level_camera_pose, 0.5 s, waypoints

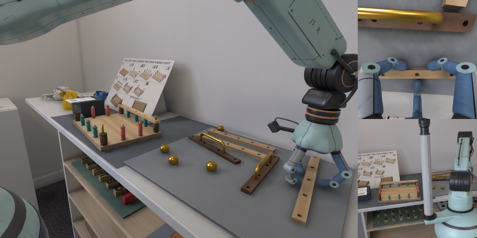R 308 273 417, 0 100 0, 92 0 38, 46, tips 0 -31 132, 27 16 133, -27 16 133. Base. Camera 284, 1 30 96, 100 -3 0
R577568354500600500592500538046t500500500i500500500m500500500 B500500500

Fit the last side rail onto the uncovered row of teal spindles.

R577569354500600500592500538029t500510500i490494500m510494500
